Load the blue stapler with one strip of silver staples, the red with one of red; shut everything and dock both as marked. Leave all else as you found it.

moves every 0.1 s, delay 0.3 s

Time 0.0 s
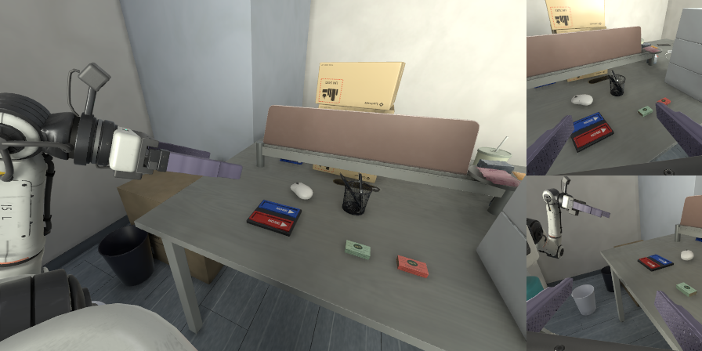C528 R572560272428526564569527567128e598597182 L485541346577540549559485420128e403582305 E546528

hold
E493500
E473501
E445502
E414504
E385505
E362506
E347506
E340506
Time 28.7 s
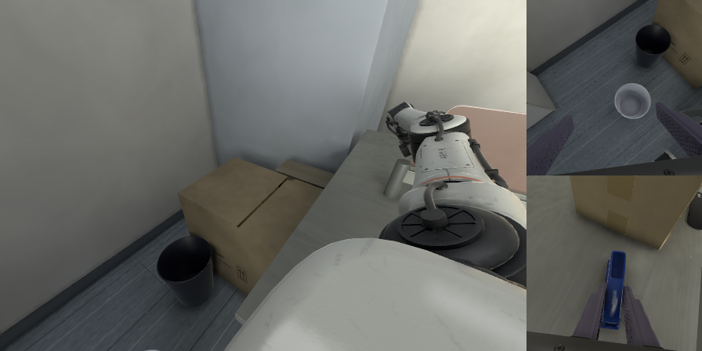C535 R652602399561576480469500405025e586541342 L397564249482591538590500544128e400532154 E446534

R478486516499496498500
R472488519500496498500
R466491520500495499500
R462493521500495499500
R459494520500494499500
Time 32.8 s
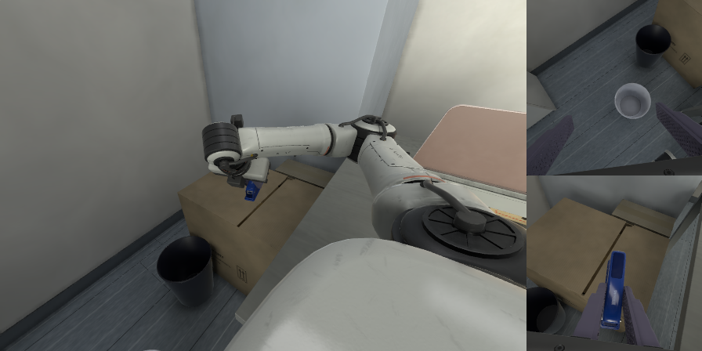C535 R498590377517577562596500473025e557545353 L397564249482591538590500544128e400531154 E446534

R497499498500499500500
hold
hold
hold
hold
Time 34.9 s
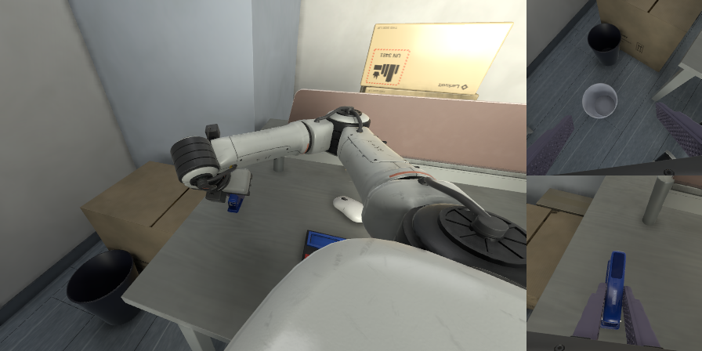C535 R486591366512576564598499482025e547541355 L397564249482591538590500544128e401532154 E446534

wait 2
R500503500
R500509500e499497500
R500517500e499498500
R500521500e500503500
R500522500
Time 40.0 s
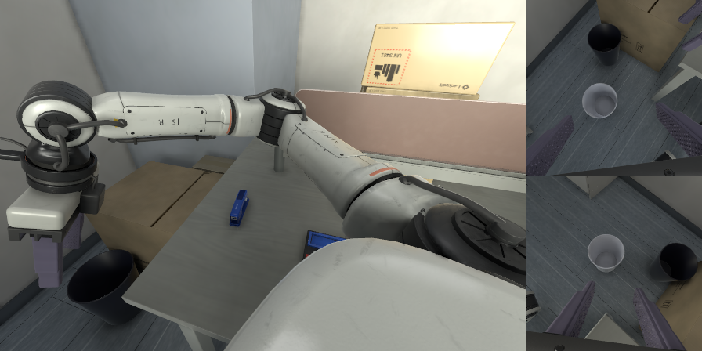C535 R420579305459591489472500596060e512532348 L397564249482591538590500544128e400532154 E446534

E610524
E627528
E631529
E618526
E592520
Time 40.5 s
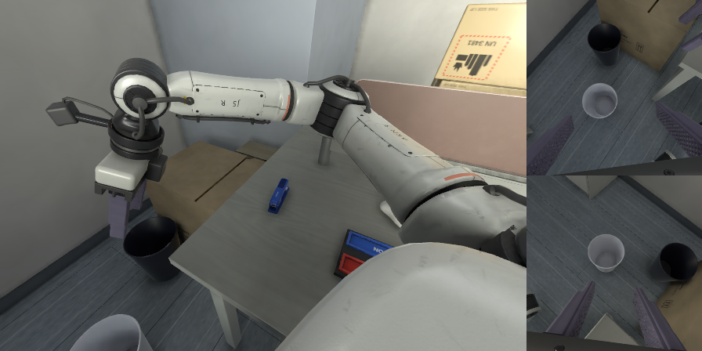C538 R443578326458591500500500600060e544531342 L406563278493591542599500517128e383531187 E462538

E556512
hold
hold
hold
hold
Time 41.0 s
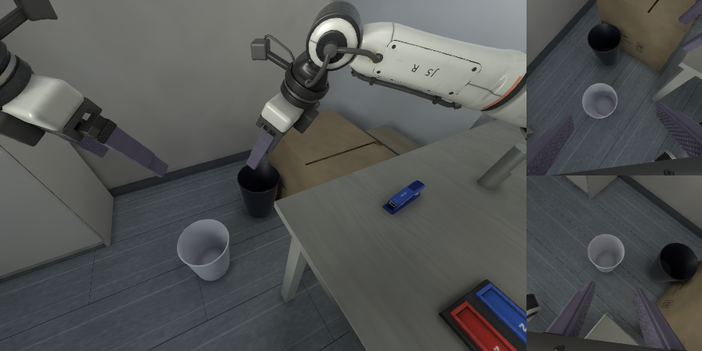C545 R503576346464591523553500585060e596529305 L446561325516591539593500462128e378528259 E494545

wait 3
B500500496
B498500489
B496500482
B494500474
R501499500 L501500500 B493500466
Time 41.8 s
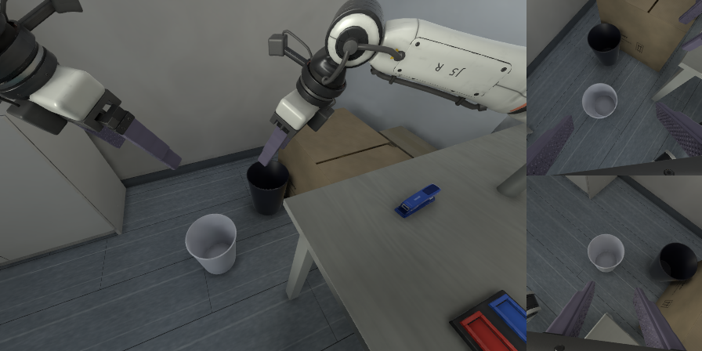C546 R509576346466591525558500581060e601528300 L451561328519591538590500457128e379528267 E497546

B491500459
B490501453
B488501447
B487501441
R501500500 B486501436
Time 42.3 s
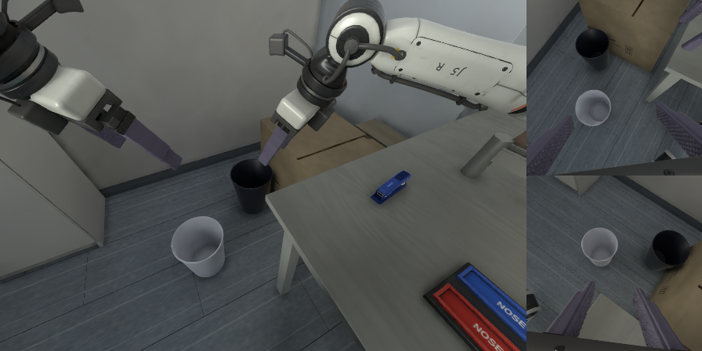C546 R510575346466591525558500581060e601528300 L452561328519591538590500457128e379528267 E497546

L501499500 B485501431
B484501427
B484501424
L500500500 B483501421
B482501419
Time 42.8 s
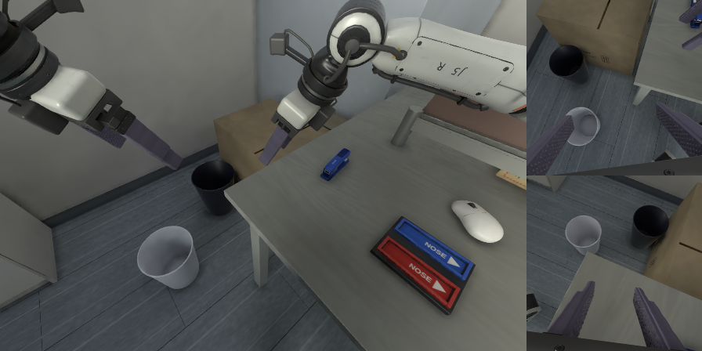C546 R510575346466591525558500581060e601528300 L452561328519591538590500457128e380528267 E497546

B482501417
L500500500 B482502417
B482502417
R500500499 B482501418
B483501419
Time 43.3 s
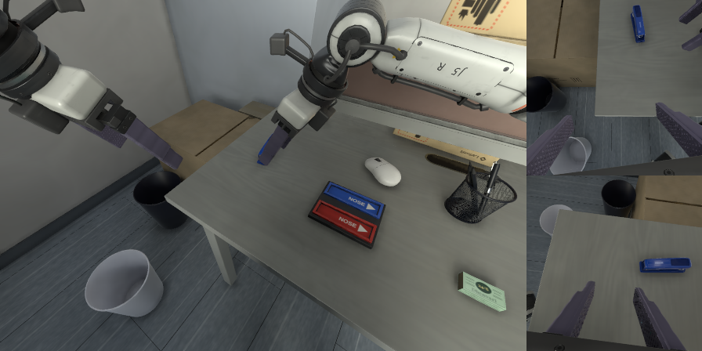C546 R510575346466591525558500582060e603528296 L452560328519591538590500457128e381528270 E497546

B483501422
B484501425
B485501429
B486501432
B486501437
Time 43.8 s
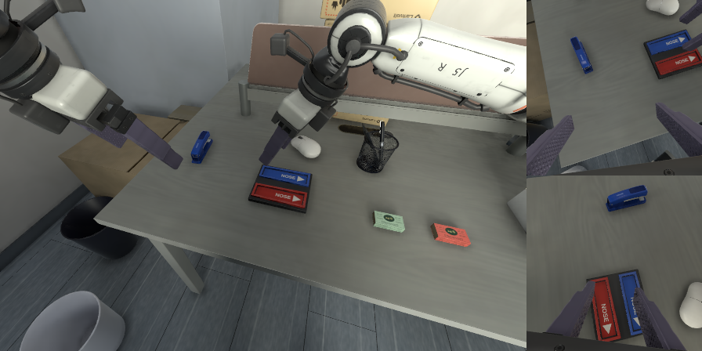C546 R510575346466591525558500581060e601528300 L452561328518591538590500457128e380528267 E497546

B487501443
R499500500 B489501449
L499500500 B491500455
B492500462
B493500469
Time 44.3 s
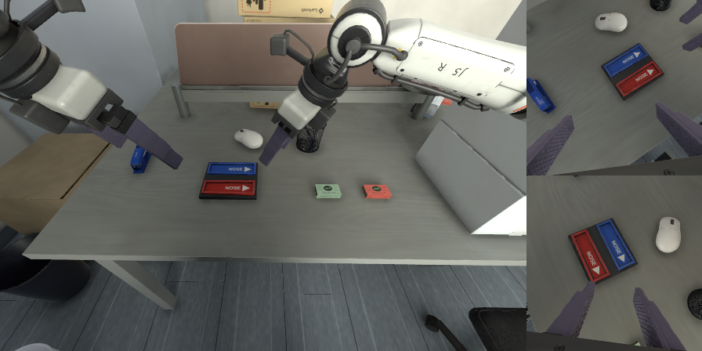C546 R510575346466591525558500582060e601528300 L452561328518591538590500457128e380528267 E497546

B494500476
L499500500 B496500484
R499500501 L499500499 B498500492
hold
R499500500
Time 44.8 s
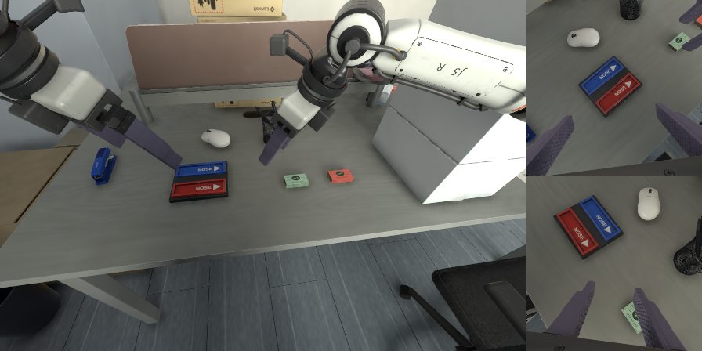C546 R510575346466591525558500582060e601528299 L452560328518591538590500457128e380528268 E497546

hold
hold
R504503502500496499500 L501501498499499495460
R508507504500491498500 L502502496497499489460
R515513507499484496500 L503505493493498481460
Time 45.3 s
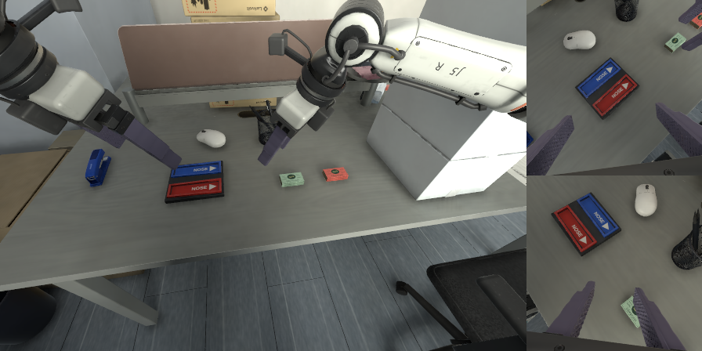C546 R509575346466591525558500581060e600528300 L451560328519591538590500457128e379528267 E497546

R521518510499477495500 L505506490491497474460
R526521512498472495500 L506507489489496470462
R528522512498470495500 L506506488488497468500
R527522512499470497500 L506506488486498468500
R523520510499472498500 L505506488486498468500
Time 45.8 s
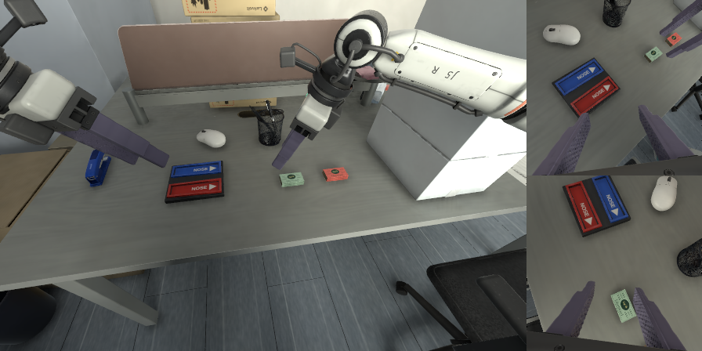C546 R516581349466593516538498593060e602531300 L453562325541586531588472461075e374533257 E497546

R517515508499480499500 L506507488485499468500
R511509505500487500500 L506507488484500469500
R506504503 L506506489484501471500
L506505490486501473500
R500500500500500499500 L505504492489501479500
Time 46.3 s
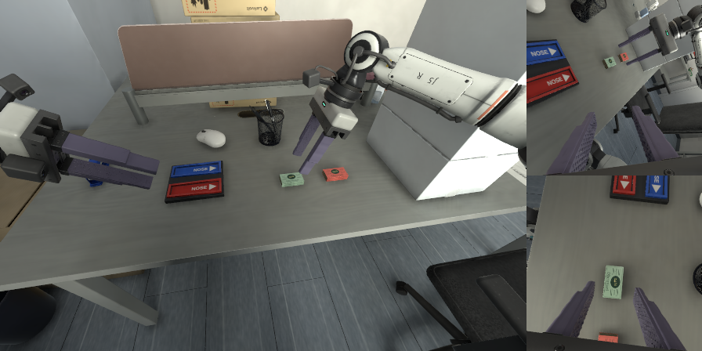C546 R529592355467594495487501599060e599537301 L456566318586549514550416482056e369540241 E497546

L503502494493501486500
hold
L500500499499501498500
hold
hold
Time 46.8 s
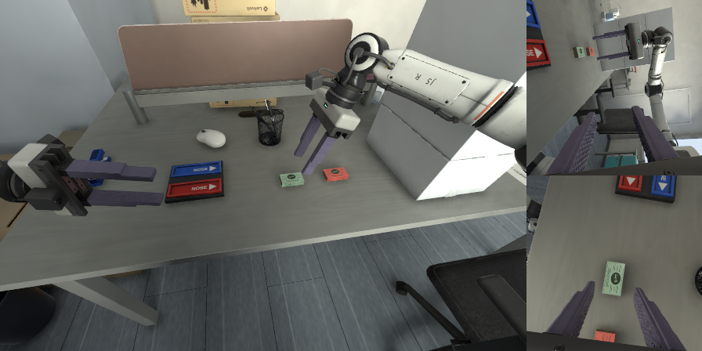C546 R530592355468595494483501599060e599538301 L458569314599515506515401500056e369546239 E497546

R497506500 L501500500500500501500
R495514499
R492526497500501500500
R489532496
R490527497500501500500
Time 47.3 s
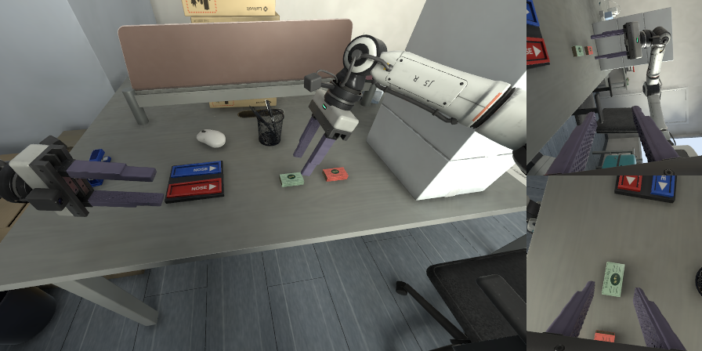C546 R529594355468595494483500599060e599538301 L459569314599514505514401501056e369546240 E497546

R494518498
R497508499
hold
hold
R500501500500500500473
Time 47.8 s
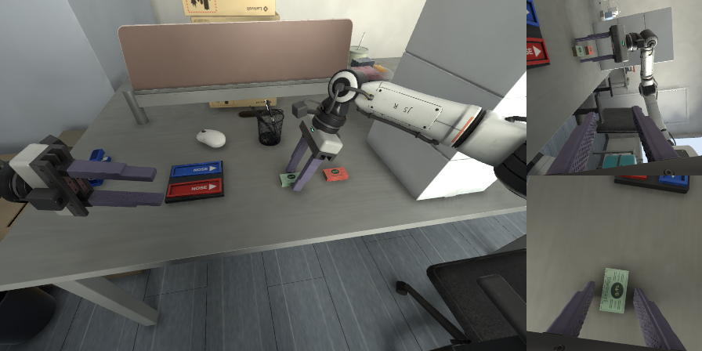C546 R525607354468595495485500599060e597544302 L459569314599514505514401501056e369546240 E497546

R500500500
hold
hold
hold
hold
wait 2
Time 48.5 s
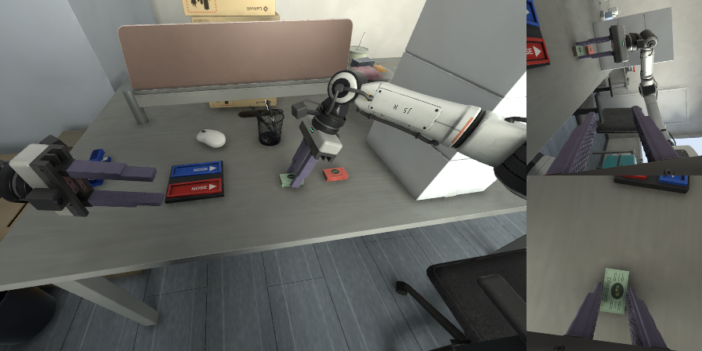C546 R525607354468595495485500599034e597544301 L459569314599514505514401501056e369546240 E497546

hold
R500491500 L502501500
R498480498 L506502500
R492468488500501501500 L512503500
R484461477500502503500 L517505501
R477461466499502504500 L522507501e502503508
R472465458499503504500 L527508501
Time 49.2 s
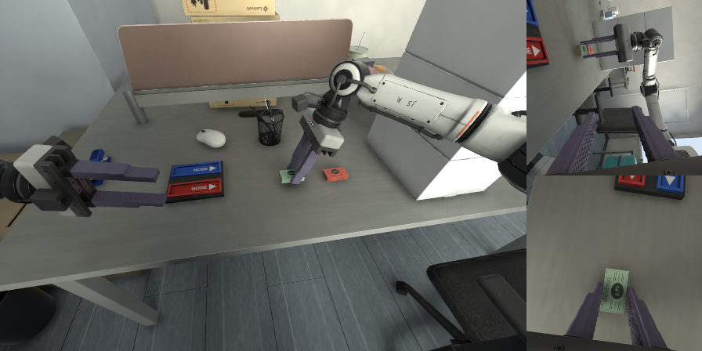C546 R524601353468595495485500599035e597542302 L460569314599514505514401501056e369547240 E497546

R470468455499504505500e507487497 L529507502
R470468455499503505500e503485498 L529507501
R471469457499503505500 L526506501
R473472460498503504500 L523505501
R480478470499502504500 L520502502
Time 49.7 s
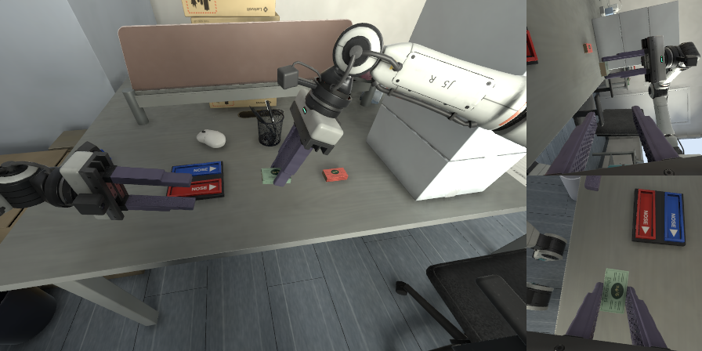C546 R510582332460592497491499600035e602536300 L474573315599514505514401501056e371550246 E497546

R487487480499501503500 L517503501
R494494491 L512502501
L507501500
L503501501
hold
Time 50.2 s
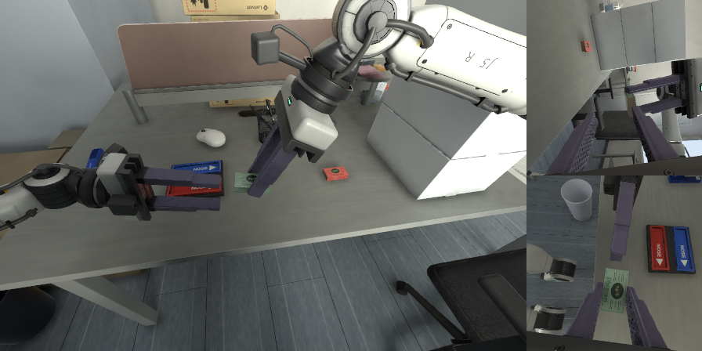C546 R500569316455589498495500600035e601529300 L485574315599514505514401501056e374553252 E497546

R500500500 L500500500
hold
L501500500
L505500500
L510501500
L514502501
L517502501
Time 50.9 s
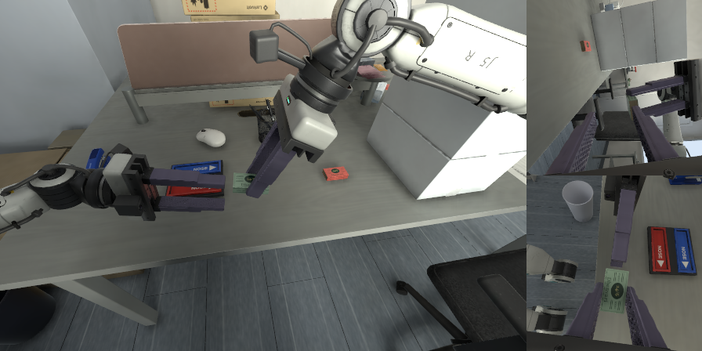C546 R500569316455589497495500600035e600529300 L487575315599514505514401501056e374554253 E497546

L522503501
L525503501
L521503501e508502513
L515502501
L507501500
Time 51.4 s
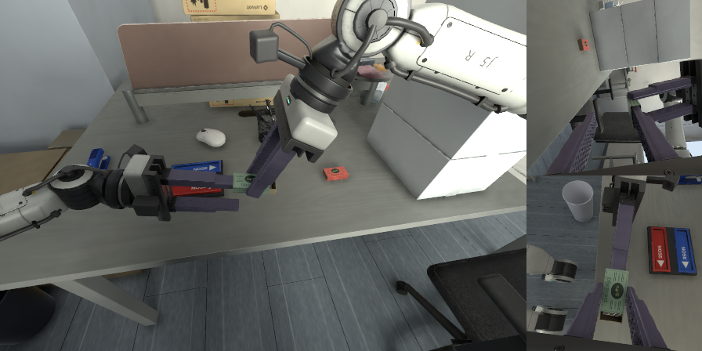C546 R500569316455589497495500600035e600529300 L495576316599514505514401501056e377557258 E497546

L502501500
hold
hold
L492499499
L481497498
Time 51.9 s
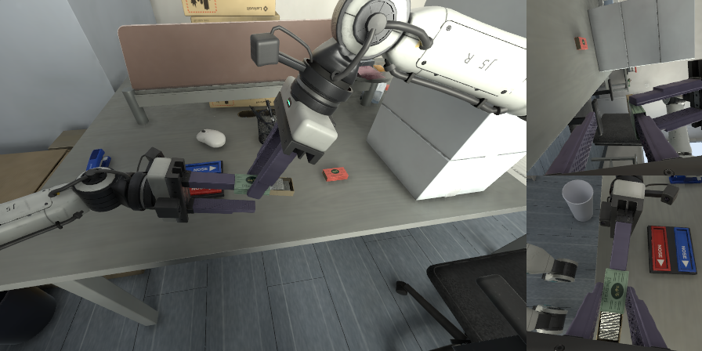C546 R500570316455589497495500600035e601529300 L502577316599514505514401501056e380558262 E497546

L468495498
L458495499500500501500
L448496505500499506500
L443499512501497512500
R501501501499502497500 L442503520501495519500
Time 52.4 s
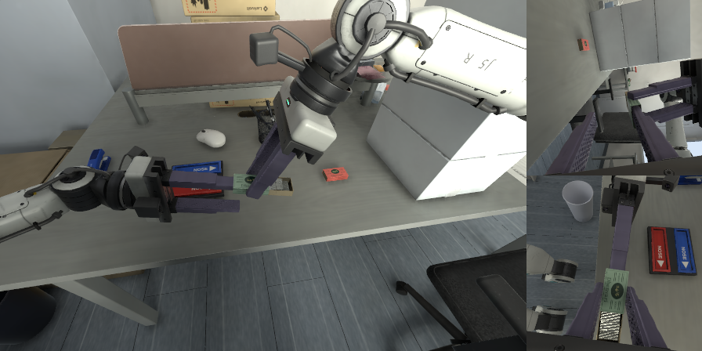C546 R500569316455589497495500600035e600529300 L492576315599514505514401501056e377556257 E497546

R502503503497505492500 L442506526501494524500
R504506505495509485500 L443507529501493526500
R505509506493513479500 L443508530502492526500
R507510507493515475500 L443508530503492526500
R507511508495516473500 L443508529503492525500
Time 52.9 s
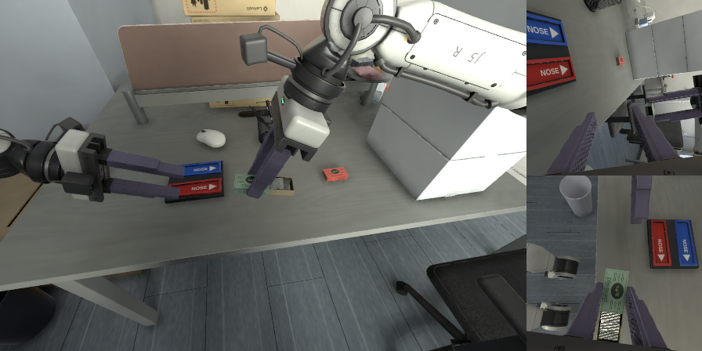C546 R500570316459591497498503600035e598527301 L464576323591539512540408501056e370545247 E497546

R507511508497516472500 L443508529503491525500e501488507
R508511508497516473500e447482501 L443508530504490526500
R510514510498519479500e462486498 L443507530505490526500
R512516513500524487500 L444507529505491525500
R515519515500528494500 L444508529506491525500
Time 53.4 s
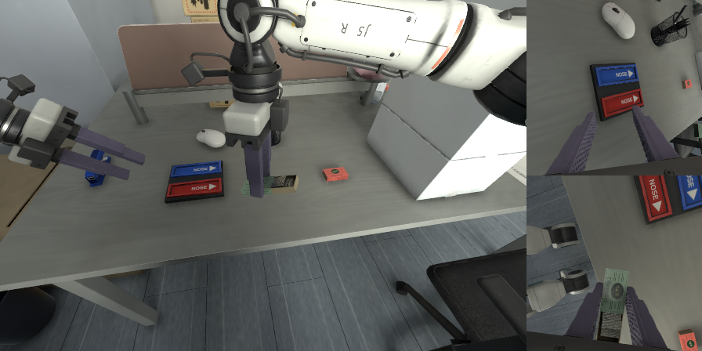C546 R504576321508599490532507595035e573517306 L429581341556578529580440508056e371538249 E497546

R515521515501530498500 L445508529506490525500
R514522514507529502500 L446508528507490524500
R513522512515525504500 L451507526507492522500
R513520511520523505500 L463506519505494517500
R512519511522522507500e539501494 L477504513504496511500
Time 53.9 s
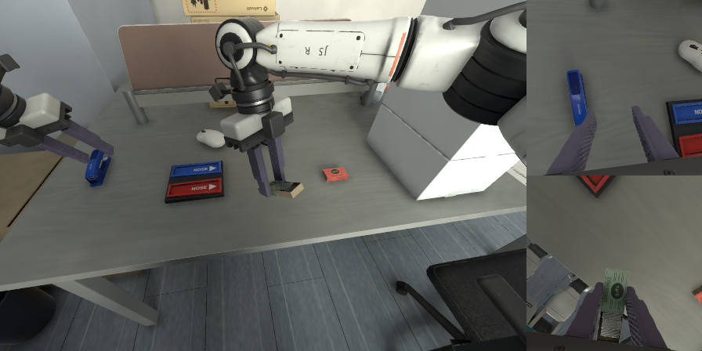C546 R511586328518597482574499567035e565517307 L398585356509590543596480521056e373535255 E497546

R511520510522522509500 L490503507
R511520509521522510500 L498502502
R510519509518521510500
R508519508514518509500
R505517504508511506500
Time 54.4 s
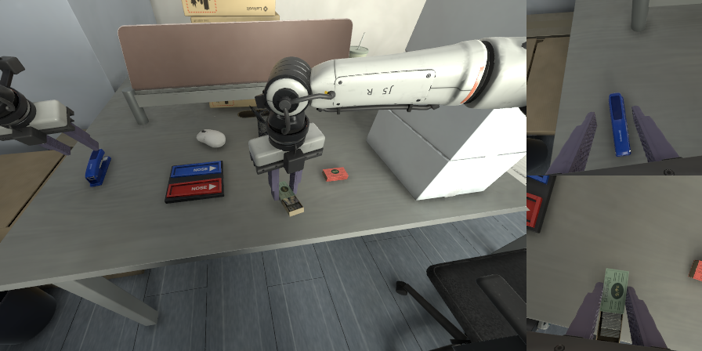C546 R517597333505599511594492532035e585518304 L384587364486586549596500528056e374536258 E497546

R502514501503504503500
R501508501501501500500
L500500500
R500500500500500500500
hold
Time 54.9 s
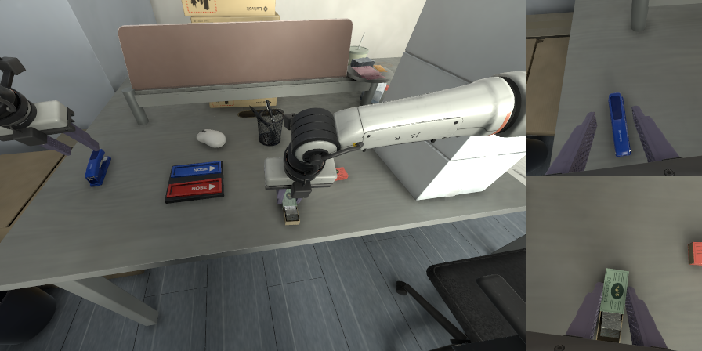C546 R521607336498595532600501506035e594522302 L384587364486586549596500528056e374536258 E497546

R500500500500500500522
L500505503
L499511507
L499520513
L498525517
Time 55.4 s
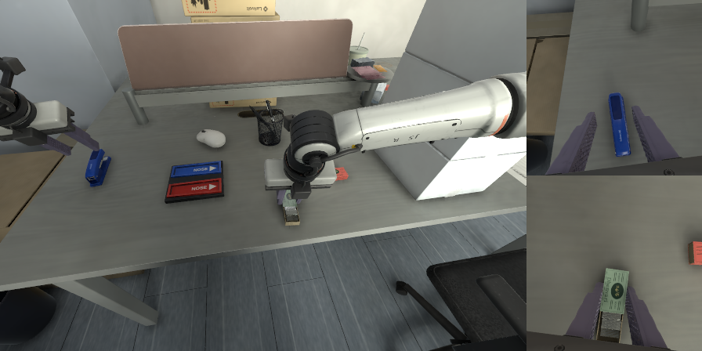C546 R521607336498595532600500505036e593522302 L384587364486586550596500528056e374536258 E497546

L498523514
L498515509
L499507504
hold
hold
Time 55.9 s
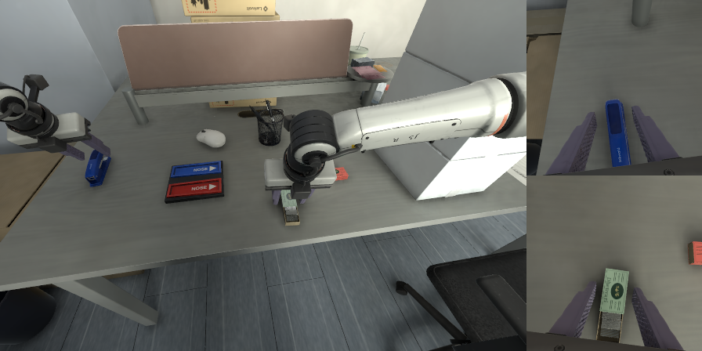C546 R521607336498595532600500505057e593522302 L383598371486586549596500528056e377539264 E497546

L500500500500500501468
hold
hold
hold
hold
hold
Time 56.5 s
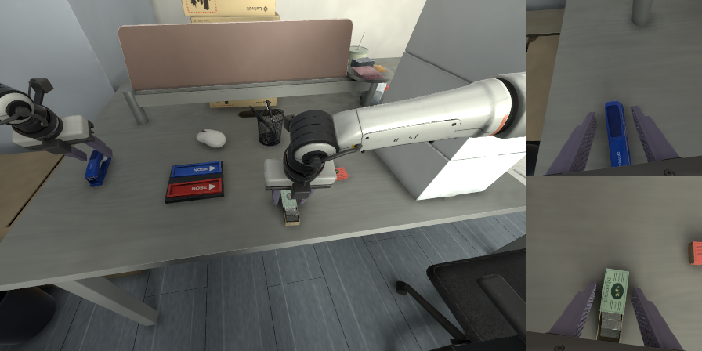C546 R521607336498595532600500505057e593522302 L383599372486586549596500528056e378540265 E497546

hold
hold
R500492497 L500490500500500500497
R500484494500497501500 L503480499500501500500
R498479492498488504500 L519473494500508500500
R496480490497479507500 L538474488500517500500
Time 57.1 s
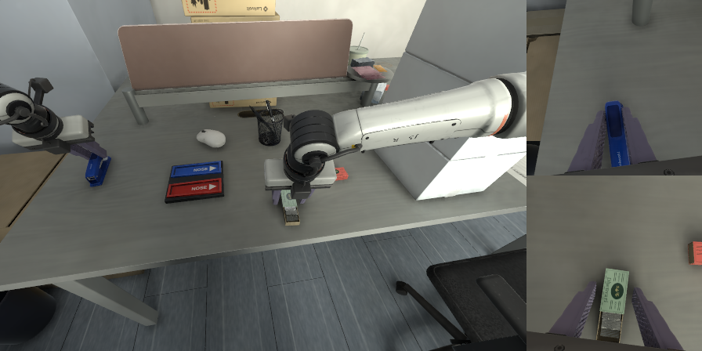C546 R521607336498595532600500505057e593522302 L383599372485586549596500528026e378540265 E497546

R494485491498473509500 L554483483500524500500e493493489
R493492493499470511500 L562495479500528500500e494496489
R493496495500469512500 L566502477500529499500e496500493
R494496495503470513500 L567502475499530499500
R494496495505471514500 L567502475499530500500
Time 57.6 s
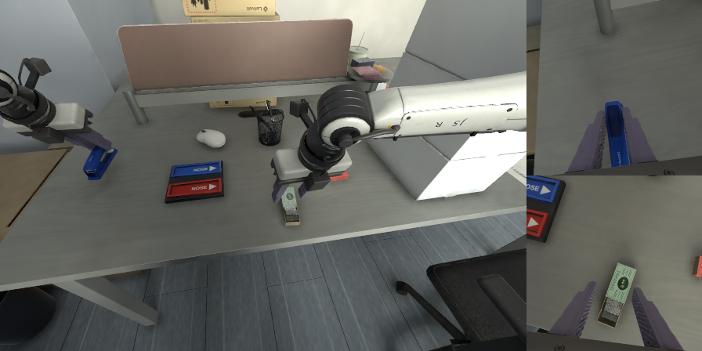C546 R519597332481594527594510532057e604521297 L397588367496585552600501506026e376536261 E497546

R493496494507471515500 L566502474500530500500
R493497495510472515500e517519485 L566502473500530499500
R493497495512473516500 L565501473499530499500
R493496495513474517500 L564501472499530500500
R494496494514476518500 L564502471500530500500e513502521
